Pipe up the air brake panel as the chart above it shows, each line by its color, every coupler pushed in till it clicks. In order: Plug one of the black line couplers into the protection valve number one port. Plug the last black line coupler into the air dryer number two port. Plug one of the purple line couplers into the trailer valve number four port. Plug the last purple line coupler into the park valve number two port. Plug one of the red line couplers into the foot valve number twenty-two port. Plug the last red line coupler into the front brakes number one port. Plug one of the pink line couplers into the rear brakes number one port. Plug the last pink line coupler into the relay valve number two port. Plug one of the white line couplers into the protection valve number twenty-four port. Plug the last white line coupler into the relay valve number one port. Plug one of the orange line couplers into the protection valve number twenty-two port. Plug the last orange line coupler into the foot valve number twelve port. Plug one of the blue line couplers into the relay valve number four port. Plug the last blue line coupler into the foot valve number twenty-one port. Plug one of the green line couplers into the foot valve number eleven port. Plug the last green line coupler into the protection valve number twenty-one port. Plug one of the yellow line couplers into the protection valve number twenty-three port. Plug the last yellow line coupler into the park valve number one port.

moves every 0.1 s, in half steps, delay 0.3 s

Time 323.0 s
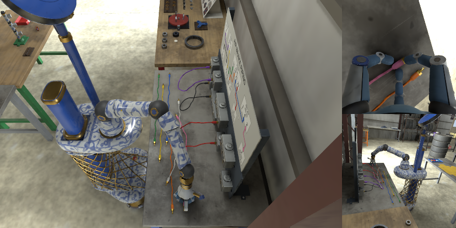C554 R511824332498592461412480457027t500479633i518510632m482511632e480721415

R499514503
hold
Rt500501500
hold
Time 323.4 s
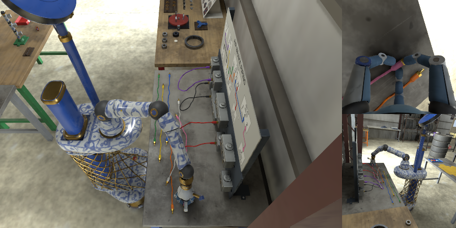C554 R511825331499592460412480457020t500485633i517509631m483510632e480721414

R499512503
R499510503t500500499i499500500m501499499
R499506503494500501500t500502498i496498499m504497498
R498502505478500501500t500505497i493496497m508495496
R498498505468500501500t500506497i491495496m509494495
R499496503466500502500t500505497
R500494500463500501500t500507496i496498499m508494495
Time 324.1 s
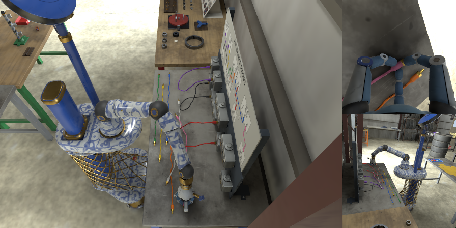C554 R511825331499590457412478458018t500487631i516509631m484509631e482722419

R501494502461500502500i499500502m508493495
R502492504461500502500i501501502
R501492502461500502500t500507495m507492494
R501486502470500500500
